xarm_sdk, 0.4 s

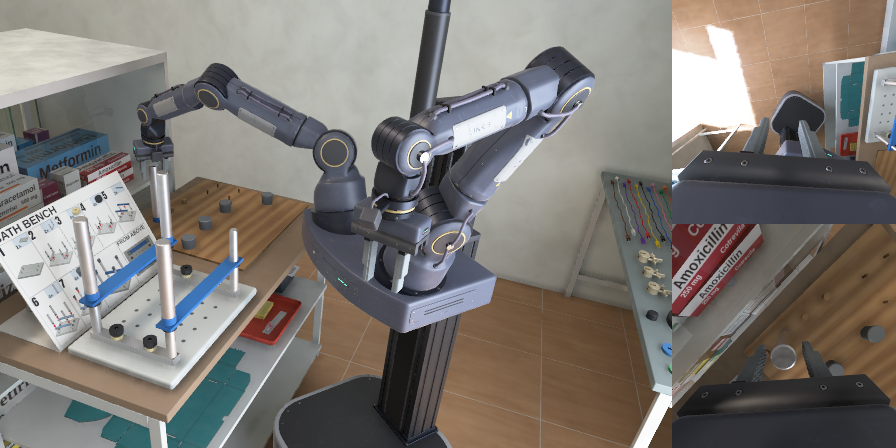R 397 -728 898, 0 -24 -97, -100 1 0, 52. L 296 338 1139, 0 0 -100, 43 -90 0, 42. Base. Camera 765 898 1618, -48 -74 -47, -86 51 8
right.set_servo_cartesian([397.3, -727.7, 898.3, 179.9, -14.0, -90.3])
right.set_gripper_position(400)
left.set_servo_cartesian([296.1, 337.6, 1138.7, -179.8, -0.1, 25.7])
left.set_gripper_position(323)
base.move(0.0, 0.0, 0.0)

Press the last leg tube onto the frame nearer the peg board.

right.set_servo_cartesian([397.2, -727.5, 897.7, 179.8, -13.9, -90.3])
right.set_gripper_position(0)
left.set_servo_cartesian([296.0, 337.6, 1138.7, -179.9, -0.1, 25.7])
base.move(0.0, -0.1, 0.0)
